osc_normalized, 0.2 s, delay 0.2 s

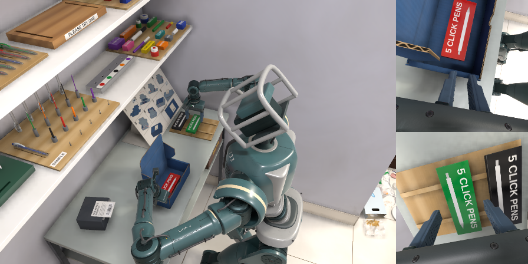R 468 -447 815, 0 0 -100, 100 3 0, 74. L 400 117 830, 0 -44 -90, -100 1 0, 21. Base. Camera -53 819 1984, 27 -68 -68, -93 -36 -1

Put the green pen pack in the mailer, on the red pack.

[0.001, -0.001, -0.058, 0.000, 0.000, 0.000, -0.34, 0.000, 0.000, 0.000, 0.000, 0.000, 0.000, 0.63, 0.000, 0.000, 0.000]
